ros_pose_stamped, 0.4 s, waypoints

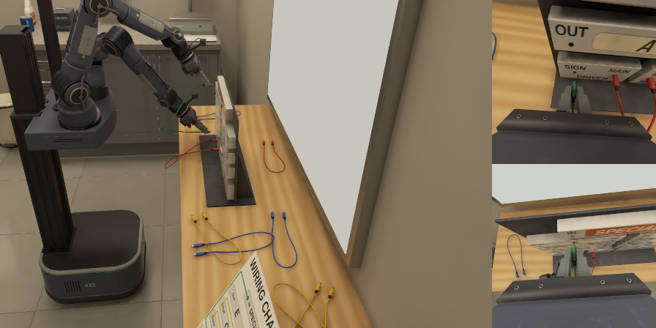R 568 -109 315, 58 0 -81, -1 -100 0, 10. L 564 -25 60, 70 -1 -71, -2 -100 0, 11. Base. Camera 438 -1812 950, 15 85 -51, 99 -15 4
right_pose: {position: {x: 0.5683, y: -0.1091, z: 0.3151}, orientation: {x: -0.953, y: 0.007, z: -0.304, w: 0.000}}
right_gripper: {position: 0.0104}
left_pose: {position: {x: 0.5637, y: -0.0245, z: 0.0603}, orientation: {x: 0.925, y: -0.008, z: 0.379, w: 0.001}}
left_gripper: {position: 0.0107}
base: {forward: 0.0000, left: 0.0000, turn_left: 0.000}

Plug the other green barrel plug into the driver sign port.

right_pose: {position: {x: 0.5687, y: -0.1098, z: 0.3148}, orientation: {x: -0.952, y: 0.007, z: -0.305, w: 0.000}}
right_gripper: {position: 0.0004}
left_pose: {position: {x: 0.5687, y: -0.0243, z: 0.0603}, orientation: {x: 0.925, y: -0.008, z: 0.380, w: 0.001}}
left_gripper: {position: 0.0004}
base: {forward: 0.0000, left: -0.0001, turn_left: 0.000}
